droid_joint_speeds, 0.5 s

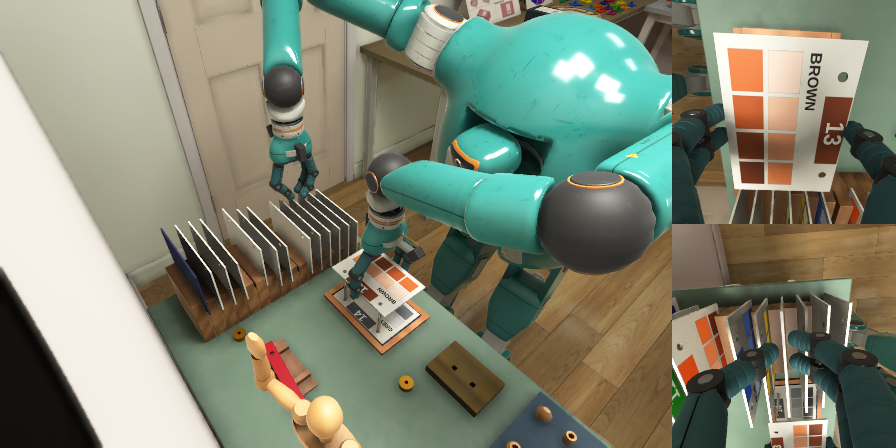R joints 113 89 -111 127 -84 65 56, 368 -297 920, -1 1 -100, -100 1 1, 8, tips 0 -13 145, 12 12 147, -12 12 147. L joints 108 28 -95 107 -90 68 101, 352 -44 862, 1 0 -100, 100 0 1, 101, tips 0 61 146, 12 -57 146, -12 -57 146. Torso joints 463. Base. Camera 728 307 1472, -45 -58 -68, -78 62 -1

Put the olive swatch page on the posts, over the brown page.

[-0.02, -0.01, 0.00, 0.00, -0.02, -0.02, 0.01, 0.94, 0.000, 0.000, 0.000, 0.000, 0.000, 0.000, 0.000, 0.000, 0.000, -0.06, -0.03, -0.04, -0.04, -0.05, -0.04, -0.01, 0.32, 0.000, 0.000, 0.000, 0.000, 0.000, 0.000, 0.000, 0.000, 0.000, 0.000, 0.000, 0.000, 0.000]
